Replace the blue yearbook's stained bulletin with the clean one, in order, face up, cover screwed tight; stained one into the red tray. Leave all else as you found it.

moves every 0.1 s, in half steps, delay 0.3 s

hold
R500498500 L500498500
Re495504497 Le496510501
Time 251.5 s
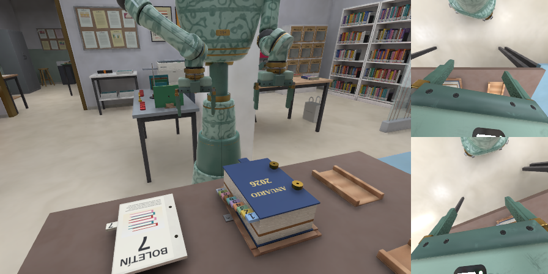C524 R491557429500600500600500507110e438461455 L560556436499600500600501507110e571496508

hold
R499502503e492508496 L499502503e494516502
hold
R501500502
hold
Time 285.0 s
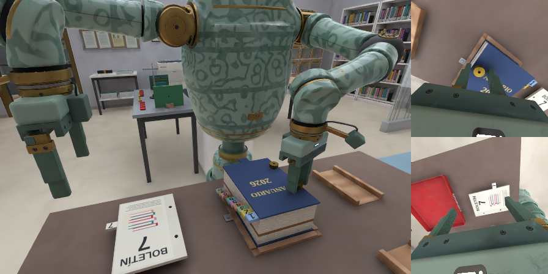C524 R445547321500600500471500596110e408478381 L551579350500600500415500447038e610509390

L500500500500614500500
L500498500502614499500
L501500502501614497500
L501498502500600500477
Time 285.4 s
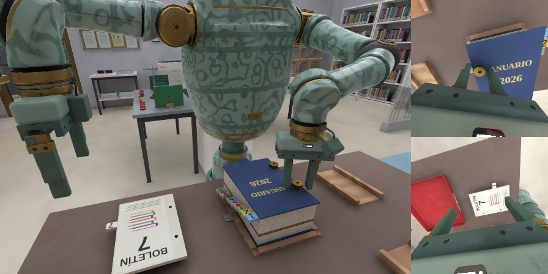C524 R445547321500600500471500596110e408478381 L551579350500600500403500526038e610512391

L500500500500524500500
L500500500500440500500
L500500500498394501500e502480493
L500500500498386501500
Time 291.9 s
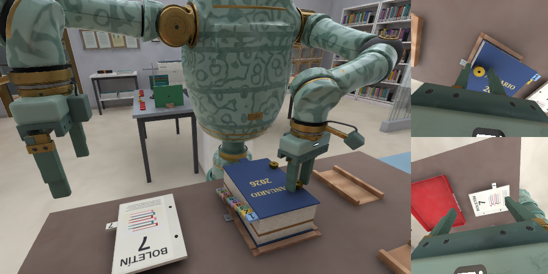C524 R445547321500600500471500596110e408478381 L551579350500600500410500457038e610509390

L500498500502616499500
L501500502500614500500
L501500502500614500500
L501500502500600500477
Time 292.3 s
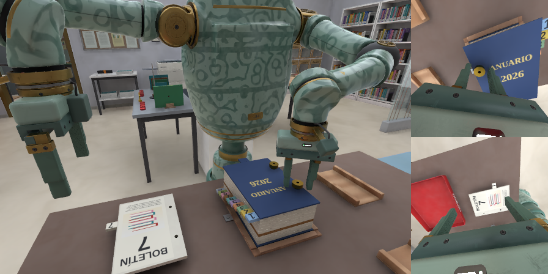C524 R445547321500600500471500596110e408478381 L551579350500600501407500538038e610513391

L500498500500524500500
L500500500498440501500
L500500500498394501500
L500500500500384500500e502480493
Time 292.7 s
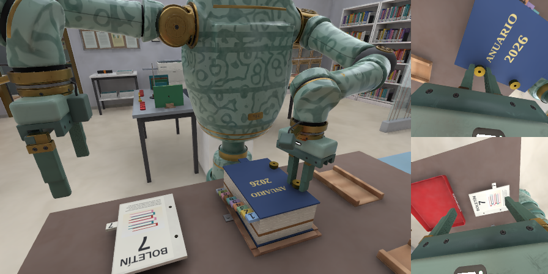C524 R446547321500600500471500596110e408478381 L551579350500600500455500589023e610516392

L500498500500384500490
L500498500500386500500
L500498500498386501500
L500498500498386501500
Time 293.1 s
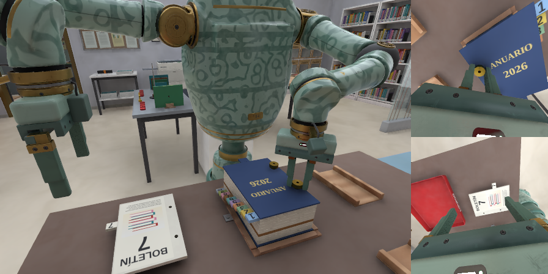C524 R446547321500600500471500596110e408478381 L551579350500600500407500537023e610513391

L500498500498386501500
L500498500499386503500
L500498500499386503500
L500498500501384502500
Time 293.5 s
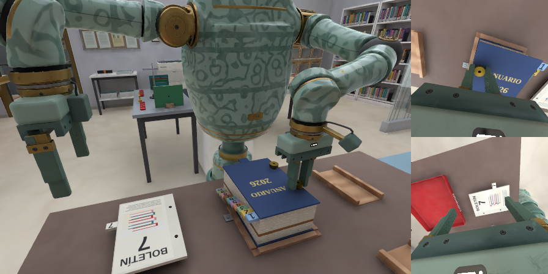C524 R445547321500600500471500596110e408478381 L551579350500600500410500457023e610510390

L500498500500384500500
L500498500498386501500
L500498500499386503500e498476494
L498498501499386503500
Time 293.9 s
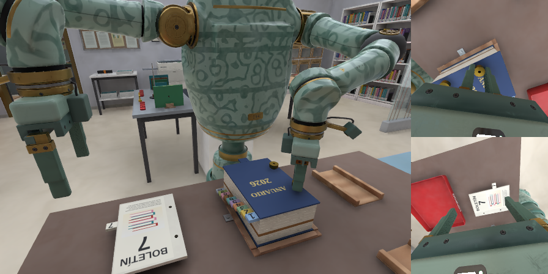C524 R445547321500600500471500596110e408478381 L552579350500600500470500404022e610507389

L498498501498386501500
L498498501498386501500
L498498501498386501500
L498498501498386501500
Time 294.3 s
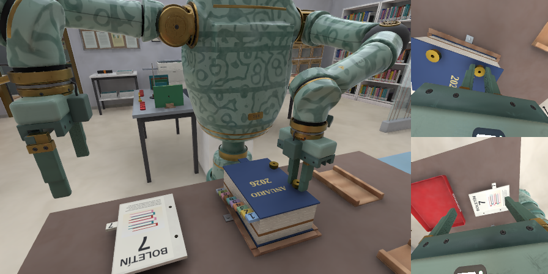C524 R446547321500600500471500596110e408478381 L552579350500600500550500413022e610502388

L500498500499386503500
L500498500499384503500e494472494
L500500500499384503500
L498500501500386500500
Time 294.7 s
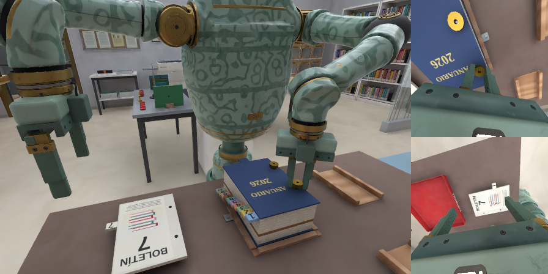C524 R446547321500600500471500596110e408478381 L552579350501600500597499477022e608498387

L498498501501386502500
L498498501499386503500
L498498501499386503500
L498498501500394500500
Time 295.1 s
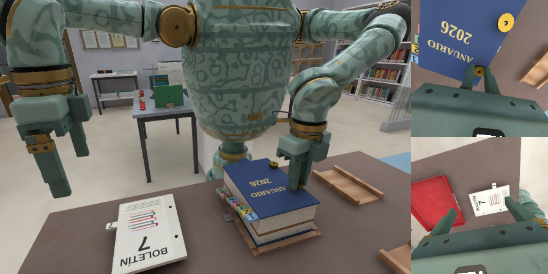C524 R446547321500600500471500596110e408478381 L552579350501600500583499556022e607493386

L498498501500432500500
L498496501500472500500
hold
hold
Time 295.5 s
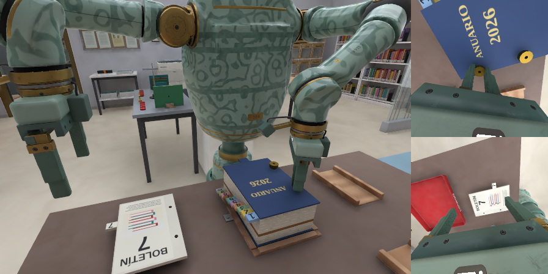C524 R446547321500600500471500596110e408478381 L552579350500600500520500598022e604488385

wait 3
L498488501
L501480502498504501500
L512482504500522500500
L526494508500546500500
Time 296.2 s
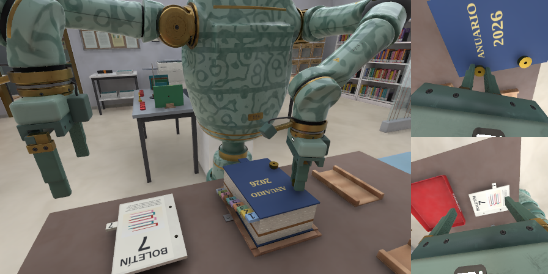C524 R446547321500600500471500596110e408478381 L552578350500600500514500599022e604487385

L540498512500568500500
L549498515500584500500
L554498518501592497500
L554498518501594497500
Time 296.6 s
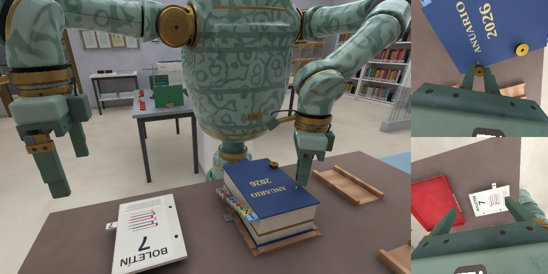C524 R445547321500600500471500596110e408478381 L555576351500600500536500593022e607485386

L554498518501594497500e554508524
L554498518502594499500e553508527
L553500518502594499500
L550504517499594498500
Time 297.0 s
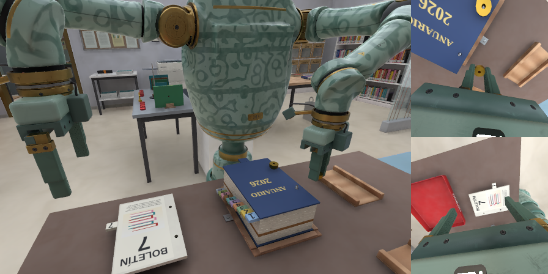C524 R445547321500600500471500596110e408478381 L566575354500600500585500552022e619488390

L538514513499594498500
L527526510501594497500
L514540504502594499500
L507550502500594500500
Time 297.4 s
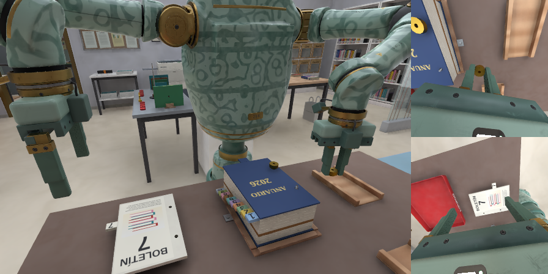C524 R446547321500600500471500596110e408478381 L576576358500600500599500487022e630491395

L503556501499594498500
L500556500499594498500
L498554501499594498500
L500552500500592500500
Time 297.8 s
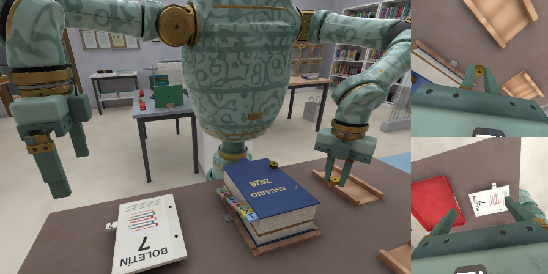C524 R446547321500600500471500596110e408478381 L579585358500600501569501428022e633499398

L502546499500580500500
L500540500500564500500
L498532501498538501500
L499526503
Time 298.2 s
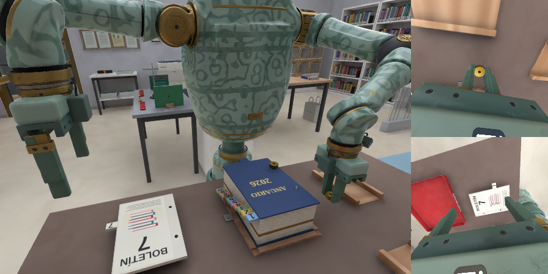C524 R446547321500600500471500596110e408478381 L579596358500600501510501401022e630509399

L503514501
L501506502500500500516
hold
hold
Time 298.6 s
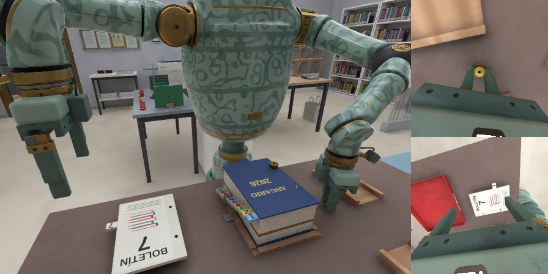C524 R445547321500600500471500596110e408478381 L579602358500600500487500401022e629515400

hold
L502496499
L502480499500508500500
L500460500500518500500
L498444501500546500500e515462493
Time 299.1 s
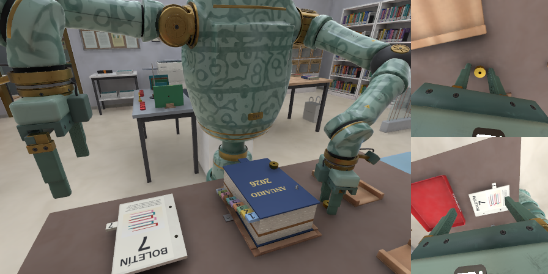C524 R446547321500600500471500596110e408478381 L579603359500600500487500401038e629515400

L498440501499572498500
L500440500499586498500
L500440500500588500500
L501440502502588499500
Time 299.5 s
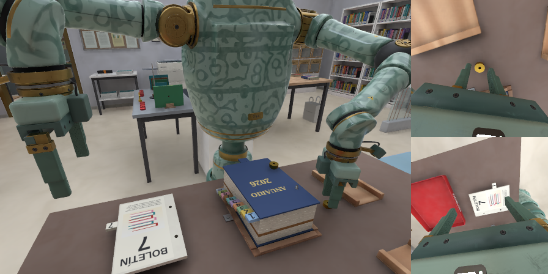C524 R446547321500600500471500596110e408478381 L579596358500600500471500404038e631511400

L497440503502590499500
L491450505502590499500
L480460509500588500500
L465476514500588500500
